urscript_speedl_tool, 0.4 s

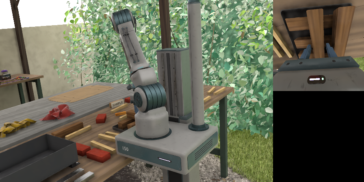R -18 502 1501, 0 100 -1, 70 0 71, 52. Base. Camera 585, -2 24 97, 100 9 0

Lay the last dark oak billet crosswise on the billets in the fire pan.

speedl(in_tool([0.068, -0.080, -0.137, 0.00, 0.01, 0.26]), a=5)
rq_move(108)
set_base([0.000, 0.000, 0.000])
